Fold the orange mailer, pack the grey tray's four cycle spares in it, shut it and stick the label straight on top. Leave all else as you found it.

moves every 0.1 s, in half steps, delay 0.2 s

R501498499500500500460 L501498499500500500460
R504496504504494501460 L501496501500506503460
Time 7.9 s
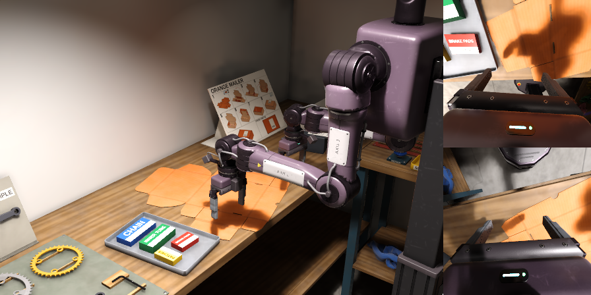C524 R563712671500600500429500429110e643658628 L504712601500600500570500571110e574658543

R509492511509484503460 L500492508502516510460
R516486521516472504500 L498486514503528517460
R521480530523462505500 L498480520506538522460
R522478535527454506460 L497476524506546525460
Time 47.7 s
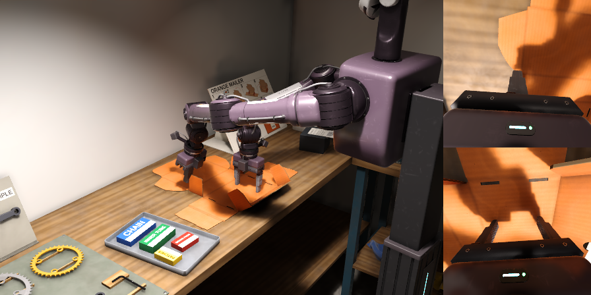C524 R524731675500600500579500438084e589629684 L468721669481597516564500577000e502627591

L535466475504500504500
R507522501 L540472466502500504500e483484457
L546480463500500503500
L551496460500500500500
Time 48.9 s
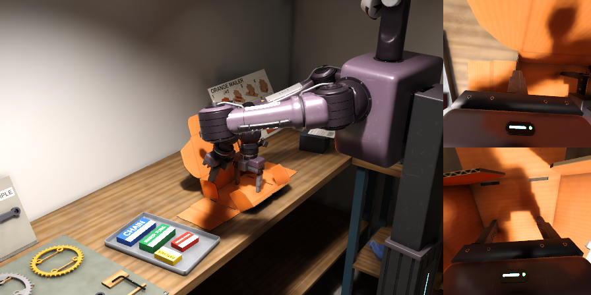C524 R524731675500600500579500439084e589629683 L491712650473594522564500577000e496625566

hold
hold
R511504500 L497522500
R514486500 L501520496
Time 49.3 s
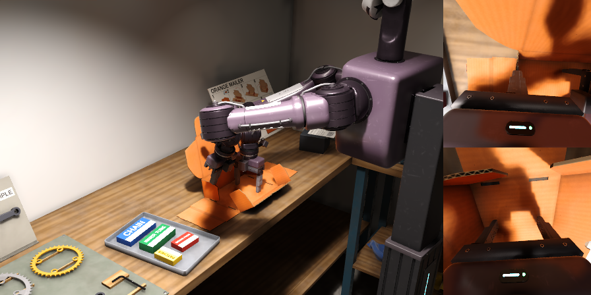C524 R524731675500600500579500439084e589630683 L491713650474594522564500577000e496624566

R517454499 L501516496
R524428495
R548428490e535456550
R569440485e544462552
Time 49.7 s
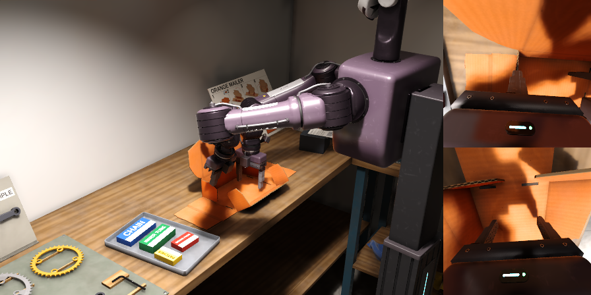C524 R527723674500600500579500439085e593624691 L491714650474594522564500577000e496625565

R580450485e550472549
R583460490e549460544
R574476509e549466538
R557492529e545488531
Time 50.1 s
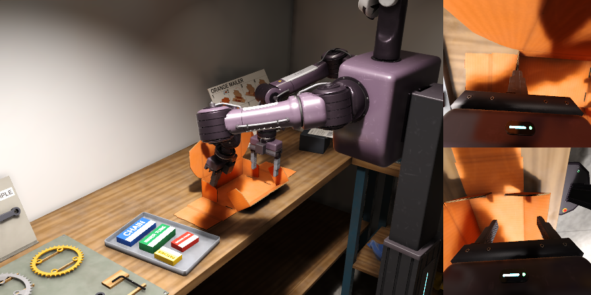C524 R543711672499600501579501438085e605615703 L491714649473594522564500577000e496624565

R534508540e533500520
R513516542
R494514533
R481506523
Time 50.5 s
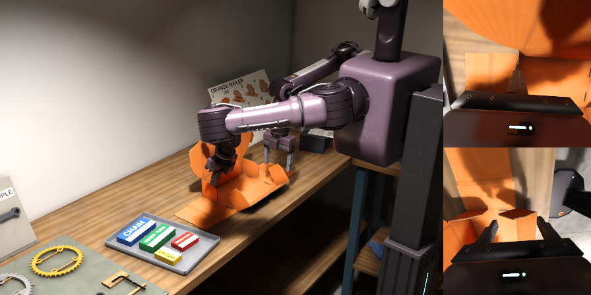C524 R551712680500600500579500438085e613614708 L491714649473594522564500577000e496624565

R468500525
R461498529
R459506532
R460514534
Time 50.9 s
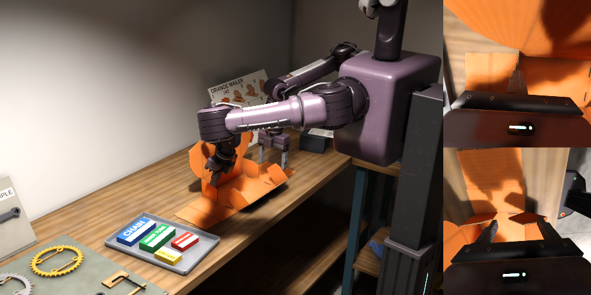C524 R544712685501600500579499439086e609614706 L491714649473594522564500577000e496625565

R467522529
R474528522
R486528512
R501526501
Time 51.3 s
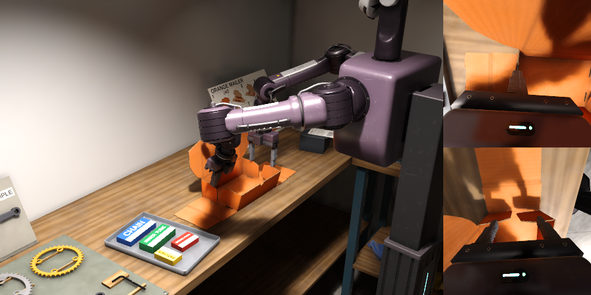C524 R536714692501600499579499439084e603615701 L491714649473594522564500577000e496625565

hold
hold
hold
R507528498501500501482 L498480490
R507532498 L494460475496500496500
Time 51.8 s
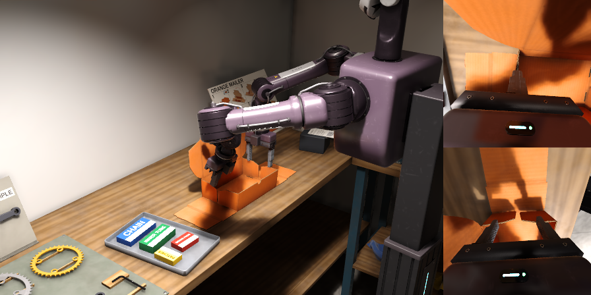C524 R535714692500600500579500439083e603616701 L492714649473594522564500577000e496625565

L481474450484500482500
L471506426474498467500
R508528497500500497500 L461524416472498465500
L455530414475498471500
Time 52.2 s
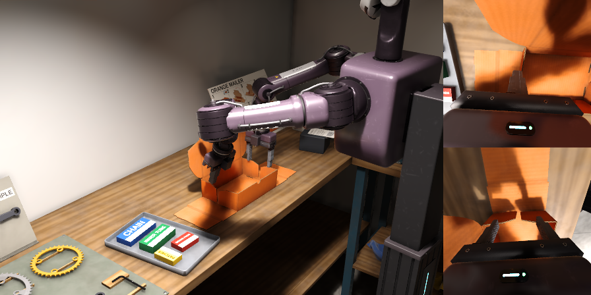C524 R535715692499600500579501439071e603616701 L489710640483597514564500577000e495622560

L452536422485500483500
L450540431e502502472
R508526497499500499505 L450542434e502500472
L453542442
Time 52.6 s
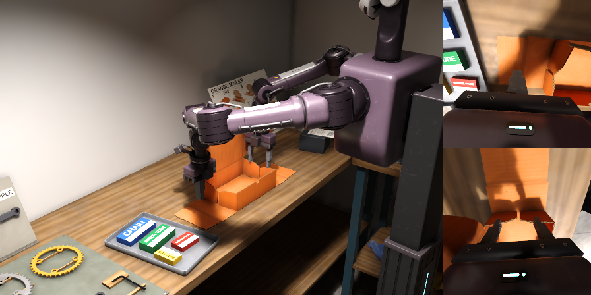C524 R535715692499600500579501439070e603616701 L478717622500600500563500577000e496622555

L471550464
L490550488
L501540501
L503526503
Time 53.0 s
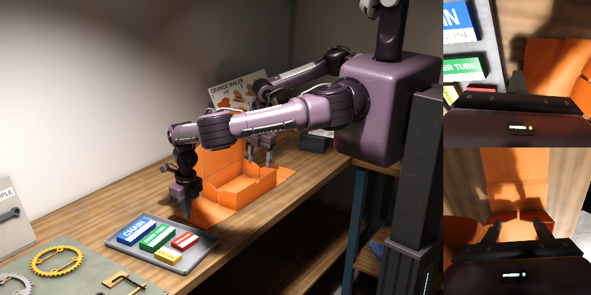C524 R535715692499600500579501439069e603617701 L470728611500600500564500577000e496625552

L507512510
L513508515
R507526496500500497500 L515508519
R507526496 L518508522
